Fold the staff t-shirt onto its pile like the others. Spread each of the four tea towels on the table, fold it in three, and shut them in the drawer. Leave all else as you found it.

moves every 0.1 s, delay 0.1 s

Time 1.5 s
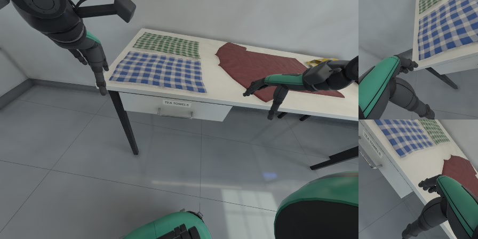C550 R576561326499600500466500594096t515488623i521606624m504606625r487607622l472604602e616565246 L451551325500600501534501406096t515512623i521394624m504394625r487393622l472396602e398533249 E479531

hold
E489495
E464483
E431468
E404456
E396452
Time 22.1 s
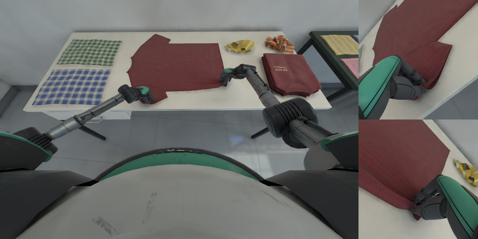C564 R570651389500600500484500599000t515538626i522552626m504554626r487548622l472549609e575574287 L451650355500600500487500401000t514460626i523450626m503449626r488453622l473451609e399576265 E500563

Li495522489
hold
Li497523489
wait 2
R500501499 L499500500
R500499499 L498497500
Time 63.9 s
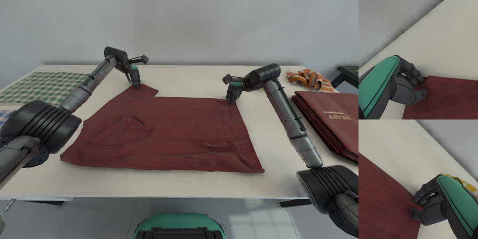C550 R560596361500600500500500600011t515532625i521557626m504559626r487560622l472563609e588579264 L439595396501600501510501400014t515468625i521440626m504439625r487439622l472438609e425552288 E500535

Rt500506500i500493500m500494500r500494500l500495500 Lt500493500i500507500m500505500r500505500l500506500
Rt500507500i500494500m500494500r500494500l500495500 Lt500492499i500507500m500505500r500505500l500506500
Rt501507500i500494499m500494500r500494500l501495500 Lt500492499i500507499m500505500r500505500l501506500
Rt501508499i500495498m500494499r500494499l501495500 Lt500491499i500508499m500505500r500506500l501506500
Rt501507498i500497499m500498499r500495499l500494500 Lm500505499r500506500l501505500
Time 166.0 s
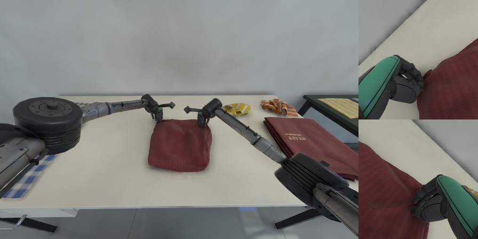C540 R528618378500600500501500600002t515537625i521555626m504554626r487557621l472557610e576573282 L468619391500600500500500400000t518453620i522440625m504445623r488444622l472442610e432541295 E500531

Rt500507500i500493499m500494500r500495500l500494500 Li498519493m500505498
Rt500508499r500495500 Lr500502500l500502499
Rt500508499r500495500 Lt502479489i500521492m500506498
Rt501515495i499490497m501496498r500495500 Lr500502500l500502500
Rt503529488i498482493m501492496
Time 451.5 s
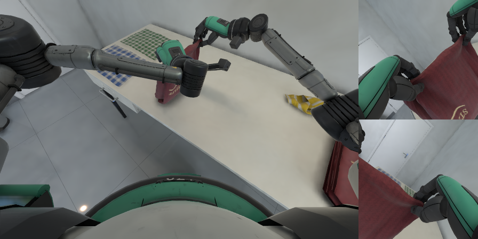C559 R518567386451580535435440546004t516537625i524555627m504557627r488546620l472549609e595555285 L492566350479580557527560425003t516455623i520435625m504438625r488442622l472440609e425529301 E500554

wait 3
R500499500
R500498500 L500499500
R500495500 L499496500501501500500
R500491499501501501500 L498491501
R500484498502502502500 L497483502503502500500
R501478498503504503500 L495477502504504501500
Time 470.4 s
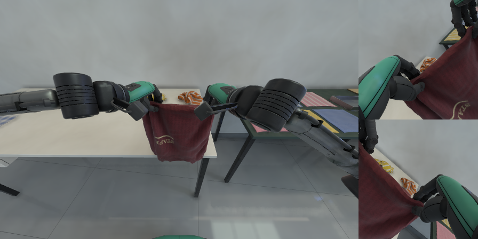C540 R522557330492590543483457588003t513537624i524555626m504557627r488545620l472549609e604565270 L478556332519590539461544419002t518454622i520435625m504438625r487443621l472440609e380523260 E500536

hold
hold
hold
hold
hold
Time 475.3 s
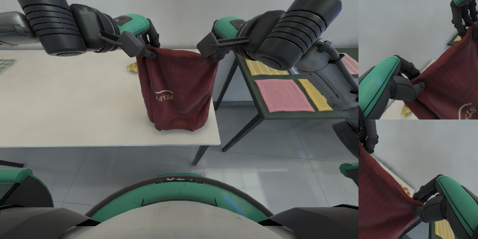C559 R523550336492590543483457589003t513537624i524555626m504557627r488545620l472549609e604558275 L479549337519590539461544419002t518454622i520435625m504438625r487443621l472440609e380516266 E500554

R504502516498501499500 L504502516498501502500
R505504519497501499500 L504503520497501502500
R504505520496501500500 L504505522497501502500
R503507520496500500500 L503508522497500501500
R503510520497500499500 L502511521497500501500
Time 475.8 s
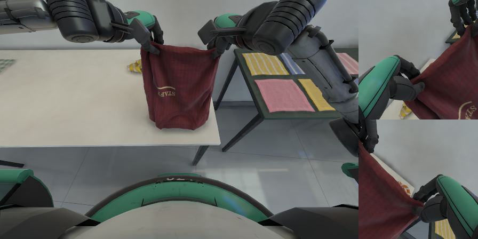C559 R524552343493592538484461591003t513537624i524554626m504557627r488545620l472549609e603558277 L480551345517592535458539418002t518454622i520435625m504438625r487443621l472440609e384514272 E500554

R502514519497500499500 L501514520496500502500
R501516518496501499500 L501516519496501502500e511497512
R501518518496501499500 L501518518497501502500
R502519518496500500500 L501519518497500502500
R502519517496500500500 L501519517497500502500
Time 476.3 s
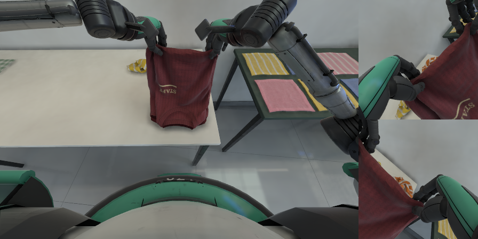C559 R525560354495595531484468594003t513537624i524554626m504557627r488545620l472549609e599560279 L481560356515595528456532416002t518454622i520435625m504439625r487443621l472440609e390514280 E500554

R502518516496500499500 L501518517496500502500
R501518516496501499500 L501518516496500502500
R501518515496501500500 L501519516496500502500
R502519515496500499500 L502519516497500502500
R502519515496500499500 L502518515497500502500
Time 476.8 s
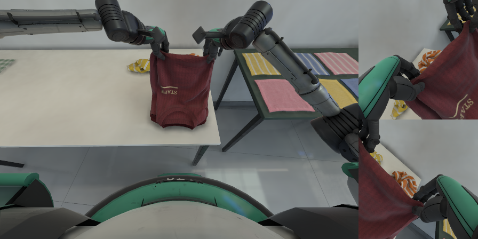C559 R526569361496597525485475596003t513537624i524554626m504557627r488545620l472549609e597561280 L482569364511597522455524414002t518454622i520435625m504439625r487443621l472440609e395516285 E500554

R502517513496501499500 L502518513497500502500
R502515511497501500500e496499503 L501515511497500502500e511501509
R501511507498500500500 L501511508e508501506
R501507504 L500506505499500500500e504500503
R501503501499500500500 L500504502499500500500
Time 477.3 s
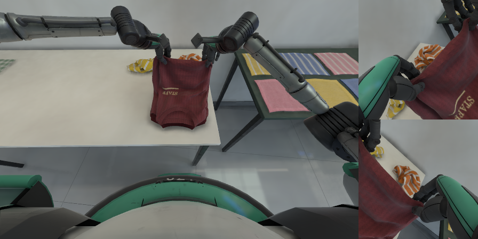C559 R527578367497598518485482597003t513537624i524554626m504557627r488545620l472549609e594562282 L483578370508598516454518413002t518454622i520435625m504439625r487443621l472440609e401518290 E500554

hold
R500498500
hold
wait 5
R500501501 L500501501
R501504504 L500504503499500501500
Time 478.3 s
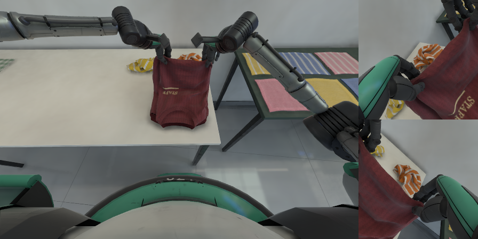C559 R527578367497598518485482597003t513537624i524554626m504557627r488545620l472549609e594562282 L483578370509598516454518413002t518454622i520435625m504439625r487443621l472440609e402518290 E500554

R501509508498500499500 L500508507
R501512511497500499500 L500512511498500501500
R501515514497500499500 L501516514497500501500
R502518515497500500500 L502518515497500502500
R502519516496500500500 L501519516497500502500
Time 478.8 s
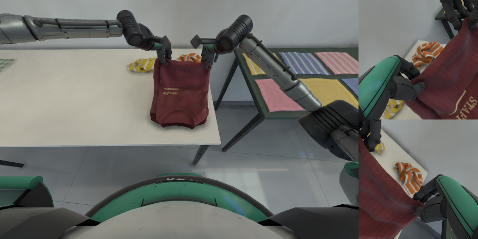C559 R527584372498599514485486598003t513537624i524554626m504557627r488545620l472549609e590563284 L483584375507599512454514412002t518454622i520435625m504439625r487443621l472440609e407521294 E500554

R502519516496500500500 L501519516497500502500
R501518516497500499500 L501519516497500502500
R502519516497500499500 L502519516497500502500
R502519516497500499500 L501519516497500502500e520510508
R502519516497500500500 L501520515r501503499e520511508
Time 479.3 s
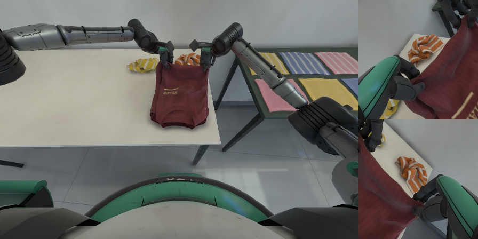C559 R528594380499600507485493599003t513537624i524554626m504557627r488545620l472549609e584563288 L484594383503600506453507412002t518454622i520435625m504439625r487443621l472440609e417526299 E500554

R502519516497500500500 L501519515498500501500
R502520516497500499500 L501520515497500501500
R502520516498500499500 L501519516497499502500
R502520516498500499500 L502520516498499502500
R502519515498500500500 L502520515498500502500
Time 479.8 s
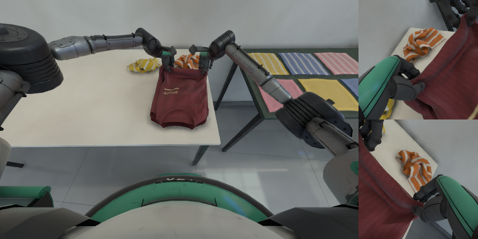C559 R528605388500600502484498599003t513537624i524554626m504557627r488545620l472549609e576563291 L485604391501600501453501412002t518454622i520435625m504439625r488444621l472440609e429535302 E500554

R502519515498500500500 L501520514
R502518513498500500500 L501518513499500501500
R502515511498500499500 L501515512499500501500
R501511508 L501511509499500501500
R501508505 L500507505
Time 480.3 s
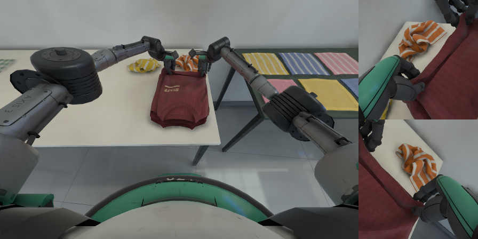C559 R529614395500600497484503599004t513537624i524554626m504557627r488545620l472549609e568561295 L485614398499600497453497412002t519454622i520435625m504439625r488444621l472440609e446544302 E500554

L499504502
R501501501
L499501501
hold
hold
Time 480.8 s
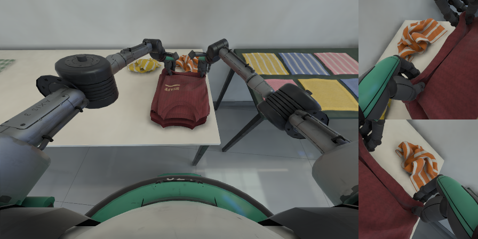C559 R529615396501600497484503599004t513537624i524554626m504557627r488545620l472549609e567561295 L485615399499600498453497412002t519454622i520435625m504439625r488444621l472440609e450545302 E500554

hold
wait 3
Lr500502499
Rt505530486i496483493m501491495r500503501l499503500 Lt500479489i500516495m500505498r500499500l500498500
Rt503509496i497500498m500502498r499512502l498513501 Lt498499498i500506498m500498500r500492501l500492501
Rt502489500i498510499m500511499r499522503l499521501 Lt497519502i501496500m500491501r500487501l499488501
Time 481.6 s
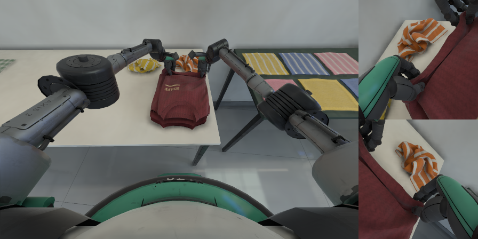C559 R529615396501600497484503599005t513538624i522556627m504559626r488549621l471553610e567561295 L485615399499600498453497412004t519455622i521435625m504438625r488441621l472437609e450545302 E500554

Rt501483501i499516499m500512499r499525502l501520500 Lt496524502i500493500m500490501r500487500l500490500
Rt501482500i500515498m500513499r501516499 Lt497524501i500492500m500492500r500491500l501493499
Rt500489500i500510499m500506500r501507499l502506499 Lt498517500i500496500m500497500
Rt500497500i500502500l501503499 Lt499511500
Rt500501500 Li500501500
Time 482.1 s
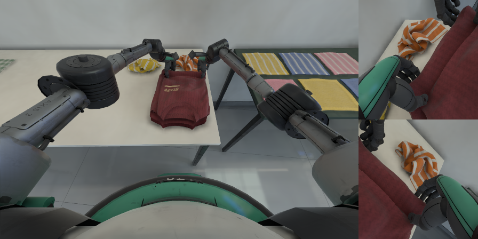C559 R529616396501600497484503599038t515520624i521574625m504573625r488573622l473574609e567561295 L485615399499600498453497412041t514483624i521427625m504428625r488428622l473425609e450545301 E500554

Lt500498500r500503500l500503500
Lt501487499i500504499m500502499r500505500l500505500
Lt502478497i500507499m500504499
Lt502475494i500510498m500506498
Lt501484496m500505499r500503500l500503500
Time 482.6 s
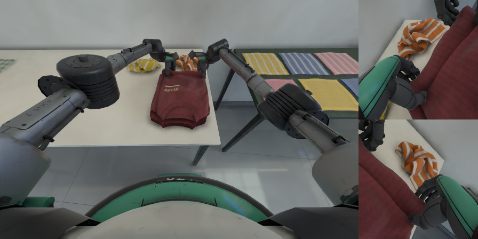C559 R529616396501600497484503599036t515521624i521572625m504572625r488573622l473575609e567561295 L485615399499600498453497412022t516469623i521433624m504431625r488432622l473430609e450545301 E500554

Lt500496500i500504500m500504500r500504500l500504500
Lt500505503i500500501m500502501r500504500l500505500
Lt500506503r500504500l500504500
Lm500501500r500504500l500504500
Lt499503501i500501500m500502500r500504500l500503500
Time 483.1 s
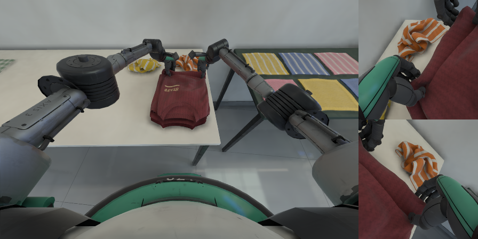C559 R529616396501600497484503599036t515521624i521572625m504572625r488573622l473575609e567561295 L485615399499600498453497412014t516465623i521436625m504435625r488438622l473436609e450545301 E500554

Ll500503500
Lt499502500
hold
Lt500502500r500501500
Lt500502501i500499501
hold
R500499501 L500499500
R500498502501500500500 L500498502501500499500l500501500
R500495505504500501500 L500495505503500498500i500501500r500501500
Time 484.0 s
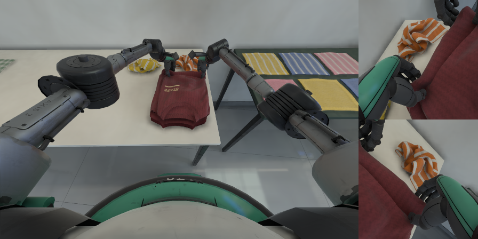C559 R529615396501600497484503599036t515521624i521572625m504572625r488573622l473575609e567560295 L485615399499600498453497412018t515469624i521436626m504437625r488442622l473439609e450545301 E500554

R500491508507500501500 L500492508506500497500
R501488510510500502500 L499488511509500495500
R501485511511500502500 L499485512510500494500m500501501
R501483510512500502500 L499482511511499494500t500499500l500501500
R501480509512500502500 L500480510511500495500
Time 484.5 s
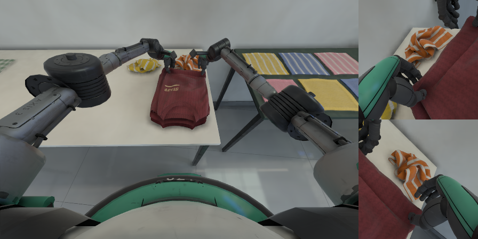C559 R529610401498599512484488598036t515521624i521572625m504572625r488573622l473575609e570562294 L485610404506599510453512412018t515470624i521437626m504438625r488442622l472440609e441544302 E500554

R501480507510500501500e511499497 L500480508509500495500t500504500i500496500m500495500r500491500l500491500
R500479506507500501500 L500479506506500496500t500509500i500492500m500490500r500489500l500487501
R500478505505500501500 L499478505504500497500r500490500l500488500e490488501
R500478504504500501500 L499478504503500498500r500492500l500493500
R499479503 L499479503503500499500
